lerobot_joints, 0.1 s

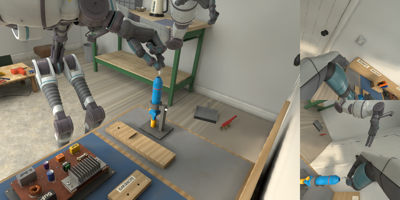R joints 149 42 -107 115 80 -21 -23, 756 51 256, 68 22 -69, -14 97 17, 0, tips 22 48 153, 25 68 154, 9 56 81. L joints 76 61 2 126 77 -81 104, 667 301 401, 36 -84 -40, -83 -48 27, 119, tips 21 14 152, 30 -130 154, 6 -130 154. Torso joints 289. Camera 1217 -395 488, -64 58 -50, 64 77 8
{"right_j1.pos": 149.5, "right_j2.pos": 42.4, "right_j3.pos": -107.4, "right_j4.pos": 115.0, "right_j5.pos": 80.2, "right_j6.pos": -21.1, "right_j7.pos": -23.4, "right_grip.pos": 0, "right_thumb_x.pos": 21.8, "right_thumb_y.pos": 47.7, "right_thumb_z.pos": 152.8, "right_index_x.pos": 24.7, "right_index_y.pos": 68.1, "right_index_z.pos": 153.9, "right_middle_x.pos": 8.6, "right_middle_y.pos": 55.5, "right_middle_z.pos": 81.4, "left_j1.pos": 76.3, "left_j2.pos": 61.4, "left_j3.pos": 1.7, "left_j4.pos": 125.8, "left_j5.pos": 77.4, "left_j6.pos": -81.1, "left_j7.pos": 104.0, "left_grip.pos": 100, "left_thumb_x.pos": 21.4, "left_thumb_y.pos": 13.5, "left_thumb_z.pos": 151.9, "left_index_x.pos": 29.9, "left_index_y.pos": -129.6, "left_index_z.pos": 153.6, "left_middle_x.pos": 5.8, "left_middle_y.pos": -130.1, "left_middle_z.pos": 154.5, "t1.pos": 289.3}

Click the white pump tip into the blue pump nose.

{"right_j1.pos": 149.2, "right_j2.pos": 42.6, "right_j3.pos": -107.1, "right_j4.pos": 115.8, "right_j5.pos": 76.2, "right_j6.pos": -21.5, "right_j7.pos": -21.2, "right_grip.pos": 0, "right_thumb_x.pos": 22.5, "right_thumb_y.pos": 50.4, "right_thumb_z.pos": 152.2, "right_index_x.pos": 25.0, "right_index_y.pos": 65.5, "right_index_z.pos": 153.0, "right_middle_x.pos": 8.6, "right_middle_y.pos": 55.5, "right_middle_z.pos": 81.6, "left_j1.pos": 76.3, "left_j2.pos": 61.4, "left_j3.pos": 1.7, "left_j4.pos": 125.8, "left_j5.pos": 77.4, "left_j6.pos": -81.1, "left_j7.pos": 104.0, "left_grip.pos": 100, "left_thumb_x.pos": 21.3, "left_thumb_y.pos": 13.5, "left_thumb_z.pos": 151.9, "left_index_x.pos": 29.9, "left_index_y.pos": -129.6, "left_index_z.pos": 153.6, "left_middle_x.pos": 5.8, "left_middle_y.pos": -130.1, "left_middle_z.pos": 154.5, "t1.pos": 289.3}
